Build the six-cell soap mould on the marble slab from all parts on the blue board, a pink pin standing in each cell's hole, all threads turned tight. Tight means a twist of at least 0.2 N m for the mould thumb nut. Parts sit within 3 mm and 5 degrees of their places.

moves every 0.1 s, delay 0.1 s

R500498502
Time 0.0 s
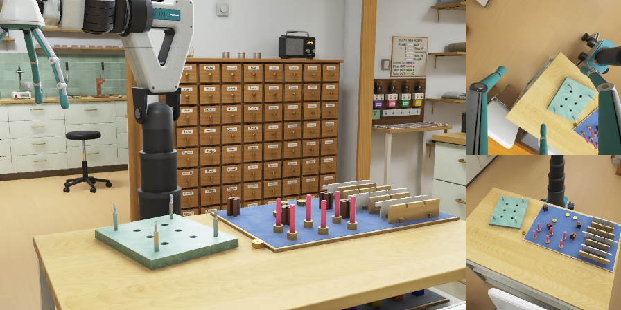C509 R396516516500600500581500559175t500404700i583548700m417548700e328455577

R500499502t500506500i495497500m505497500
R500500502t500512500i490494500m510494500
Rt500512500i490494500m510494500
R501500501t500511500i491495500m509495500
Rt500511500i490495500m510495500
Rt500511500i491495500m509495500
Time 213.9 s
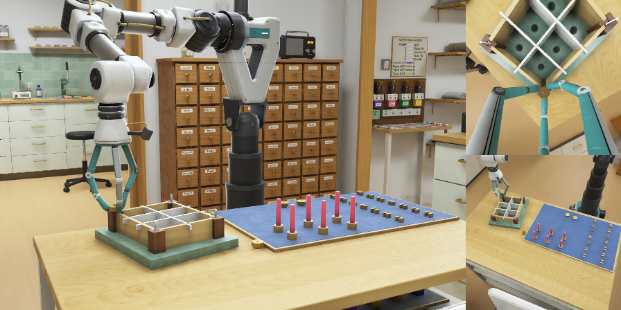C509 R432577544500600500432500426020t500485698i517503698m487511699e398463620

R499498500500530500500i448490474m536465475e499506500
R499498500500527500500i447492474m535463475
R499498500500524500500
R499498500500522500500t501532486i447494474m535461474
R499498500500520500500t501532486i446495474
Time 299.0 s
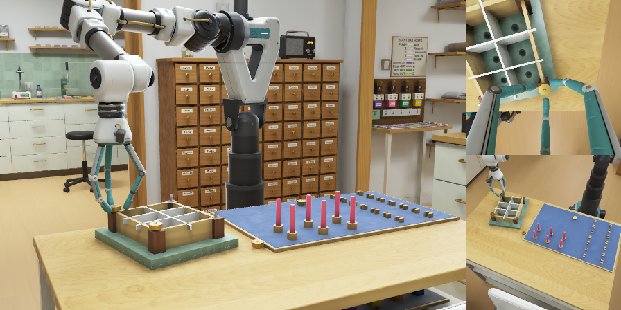C509 R432576545500600500400500508038t500475699i527509699m483515698e398461620

R500499499
R500499497i498500500m498500500
R500499497m499500500
hold
hold
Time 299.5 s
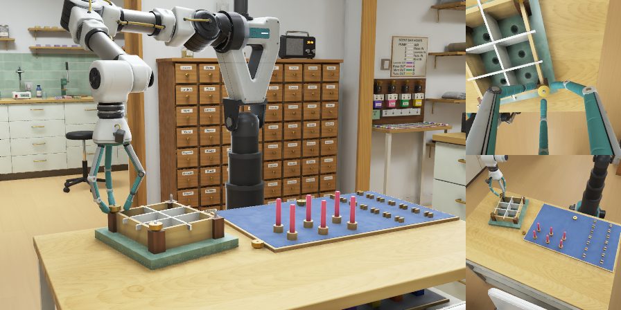C509 R432577544500600500400500508038t500475699i523512700m478513699e399462620

hold
R500497501
R500495501
R500490501
R501484502
R505478504
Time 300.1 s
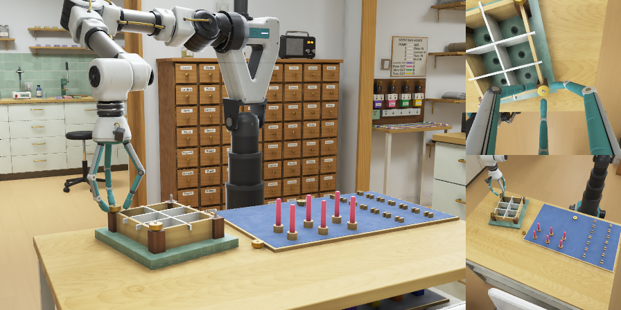C509 R432575544500600500400500508038t500475699i522512700m478513699e398461620

R511474508
R524478515e498496503
R536486523500498500500e497500504
R540493524500488500500e500504499
R535497521500476500500e500505499
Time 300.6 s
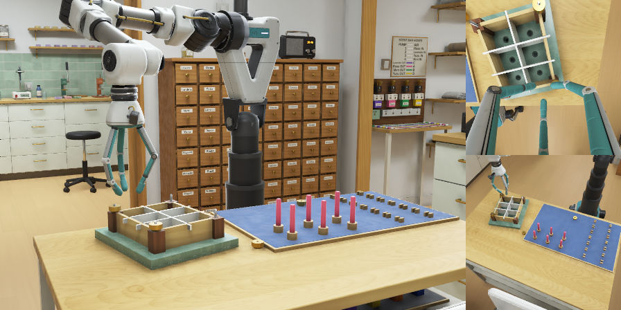C509 R441567549500600500400500507038t500475699i522512700m478513699e397457622

R528499518500462500500e501505498
R524500516500452500500e501506498
R524500516500447500500e503506495
R527500516500445500500
R531501518500445500500
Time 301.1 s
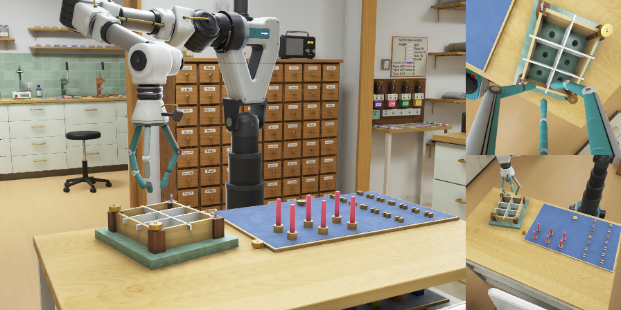C509 R453567556500600500416500447038t500475699i522512700m478513699e397459622

R534502521500445500500
R540503524500445500500
R544503527500445500500
R547503529500445500500
R548503529500445500500
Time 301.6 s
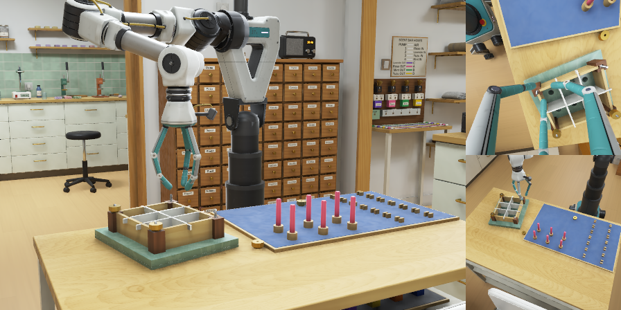C509 R470569565500600500484500401038t500475699i522512700m478513699e400465618

R549503529500445500500
R549504530501445500500
R549504530500445500500
R549504530500444500500
R549504530500444500500
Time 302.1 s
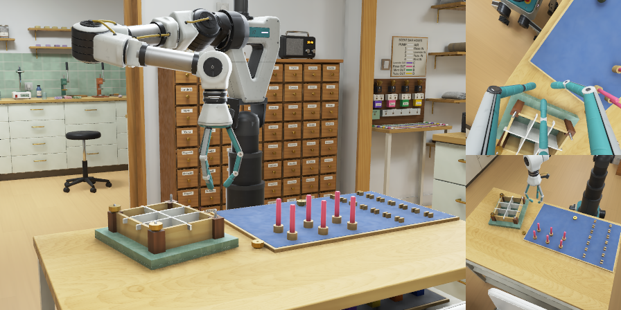C509 R491571578500600500563500422038t500475699i522512700m478513699e406480612

R549503529500444500500
R549503529500445500500
R548503529500445500500
R546504528500445500500e536529485
R543503527500445500500
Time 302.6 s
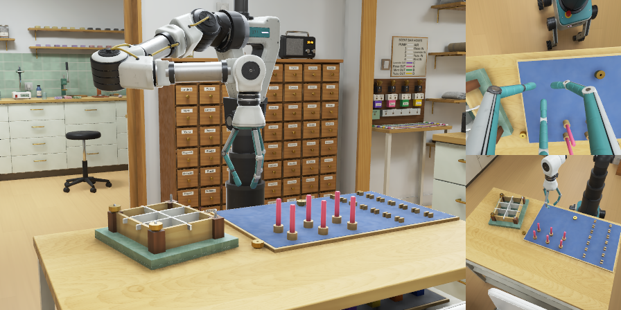C509 R512573590500600500600500496038t500475699i522512700m478513699e420498605

R538503523500445500500
R534503521500445500500
R529503518500445500500
R526503517500445500500
R522502514500445500500
